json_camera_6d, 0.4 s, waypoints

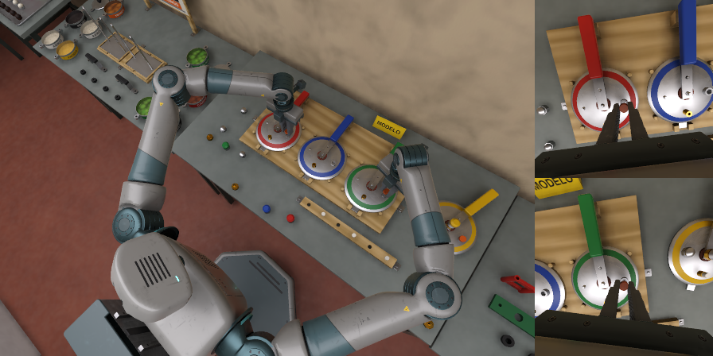R 413 44 1045, 12 37 92, 56 74 -37, 18. L 78 -187 1183, 12 37 92, 78 54 -32, 19. Base. Camera 1961, -12 -37 -92
{"right": {"position": [0.413, 0.044, 1.045], "rotation": [0.817, -0.564, 0.119, 0.564, 0.737, -0.373], "gripper": 0.018}, "left": {"position": [0.078, -0.187, 1.183], "rotation": [0.614, -0.757, 0.224, 0.779, 0.538, -0.321], "gripper": 0.019}, "base": [0.000, 0.000, 0.000]}

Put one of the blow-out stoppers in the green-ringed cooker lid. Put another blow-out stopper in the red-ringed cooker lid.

{"right": {"position": [0.413, 0.046, 1.045], "rotation": [0.817, -0.564, 0.119, 0.564, 0.738, -0.372], "gripper": 0.000}, "left": {"position": [0.079, -0.186, 1.183], "rotation": [0.614, -0.757, 0.223, 0.780, 0.538, -0.320], "gripper": 0.000}, "base": [0.000, 0.000, 0.000]}
